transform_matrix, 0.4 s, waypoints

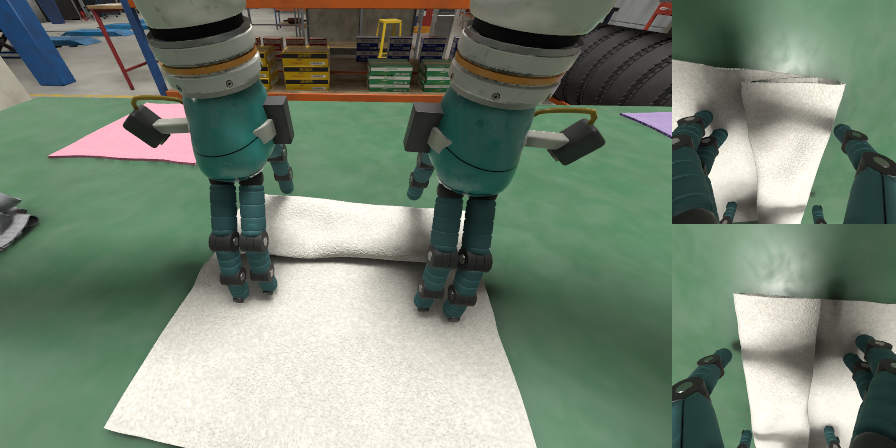R 385 -93 845, 12 4 -99, -99 6 -12, 126, tips 0 -68 145, 12 82 141, -12 74 144. L 401 69 845, 12 -6 -99, 99 -8 12, 125, tips 0 65 146, 12 -82 141, -12 -71 145. Base. Head 0 43. Camera 191 0 1038, 73 0 -68, 0 -100 0
right matrix: -0.056 -0.991 0.123 0.385 -0.997 0.061 0.038 -0.093 -0.046 -0.120 -0.992 0.845; gripper: 0.126; thumb: 0.000 -0.068 0.145; index: 0.012 0.082 0.141; middle: -0.012 0.074 0.144
left matrix: 0.090 0.989 0.116 0.401 0.994 -0.082 -0.065 0.069 -0.054 0.121 -0.991 0.845; gripper: 0.125; thumb: 0.000 0.065 0.146; index: 0.012 -0.082 0.141; middle: -0.012 -0.071 0.145
base: 0.000 0.000 0.000
head: 0.000 0.749

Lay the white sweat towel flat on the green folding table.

right matrix: -0.059 -0.993 0.104 0.379 -0.997 0.063 0.039 -0.093 -0.045 -0.102 -0.994 0.845; gripper: 0.114; thumb: 0.000 -0.065 0.146; index: 0.012 0.064 0.147; middle: -0.012 0.067 0.147
left matrix: 0.092 0.991 0.097 0.396 0.995 -0.086 -0.058 0.070 -0.049 0.102 -0.994 0.845; gripper: 0.106; thumb: 0.000 0.056 0.148; index: 0.012 -0.061 0.149; middle: -0.012 -0.060 0.148
